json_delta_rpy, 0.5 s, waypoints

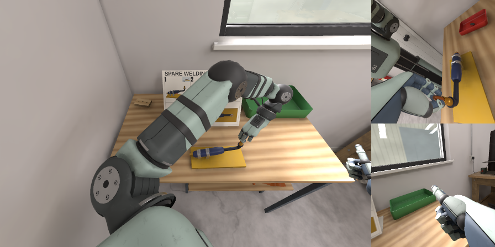R 597 -65 1071, 9 86 -51, 100 -6 7, 0, tips 55 80 67, 19 34 50, 5 31 48, -10 29 45. L 500 181 1007, 2 0 -100, 100 3 2, 4, tips 13 -30 104, 20 -48 105, 5 -46 105, -8 -36 47. Base. Head 52 49. Camera 105 59 1487, 41 52 -75, 78 -62 0

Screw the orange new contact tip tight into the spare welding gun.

{"right": {"position": {"x": -0.1, "y": 1.6, "z": 0.2}, "rotation": {"roll": -0.2, "pitch": 0.0, "yaw": 0.0}, "thumb": {"thumb_x": -0.6, "thumb_y": 0.3, "thumb_z": 0.1}, "index": {"index_x": 0.4, "index_y": 3.6, "index_z": -2.4}, "middle": {"middle_x": -0.1, "middle_y": 4.8, "middle_z": -3.1}, "ring": {"ring_x": -0.2, "ring_y": 2.4, "ring_z": -3.4}}, "left": {"position": {"x": 0.5, "y": 3.2, "z": 0.2}, "rotation": {"roll": -1.0, "pitch": 0.3, "yaw": 62.8}, "grip": 0.24, "thumb": {"thumb_x": -0.1, "thumb_y": 6.3, "thumb_z": -0.3}, "index": {"index_x": -0.1, "index_y": -6.1, "index_z": 0.0}, "middle": {"middle_x": 0.0, "middle_y": -10.6, "middle_z": 0.0}, "ring": {"ring_x": 0.1, "ring_y": 2.1, "ring_z": 5.2}}, "base": {"forward": 0.1, "left": 0.0, "turn_left": 0.0}, "head": {"pan": -0.1, "tilt": 0.0}}
